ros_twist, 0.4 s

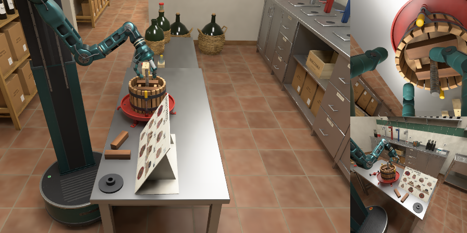R 245 438 311, 4 21 -98, -97 -24 -9, 66, tips 0 -41 153, 36 21 153, -36 21 152. Base. Camera 1530 -63 982, -73 38 -57, 44 90 2

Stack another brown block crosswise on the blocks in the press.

twist: {linear: {x: 0.154, y: -0.151, z: -0.127}, angular: {x: -0.07, y: 0.02, z: -0.49}}
gripper: {position: 0.066}
thumb: {thumb_x: 0.000, thumb_y: 0.000, thumb_z: 0.000}
index: {index_x: 0.000, index_y: 0.000, index_z: 0.000}
middle: {middle_x: 0.000, middle_y: 0.000, middle_z: 0.000}
cmd_vel: {linear: {x: 0.000, y: 0.000}, angular: {z: 0.000}}
